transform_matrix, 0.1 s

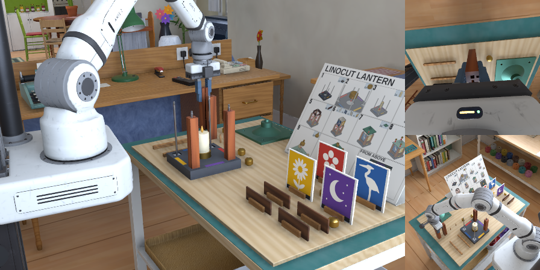R 538 387 963, 0 1 -100, 99 12 0, 23. Base. Camera -30 -1060 1368, 34 88 -33, 93 -37 -3
matrix: -0.123 0.992 -0.001 0.538 0.992 0.123 0.008 0.387 0.008 0.000 -1.000 0.963; gripper: 0.023
base: 0.000 0.000 0.000

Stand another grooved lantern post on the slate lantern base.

matrix: -0.123 0.992 -0.001 0.538 0.992 0.123 0.008 0.386 0.008 0.000 -1.000 1.019; gripper: 0.013
